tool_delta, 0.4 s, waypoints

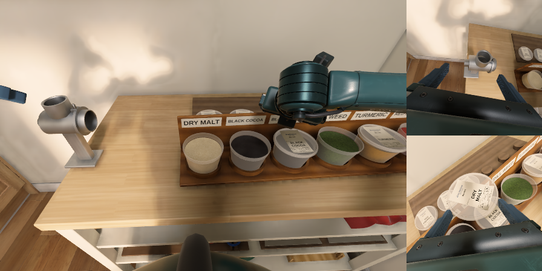R 218 256 377, 36 66 66, 88 1 -48, 105. L -395 157 291, 7 71 70, 99 0 -10, 110. Base. Head -2 41. Camera 1247, 0 66 75, 100 0 0

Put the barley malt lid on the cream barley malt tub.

R436415428537502467491 L500500500
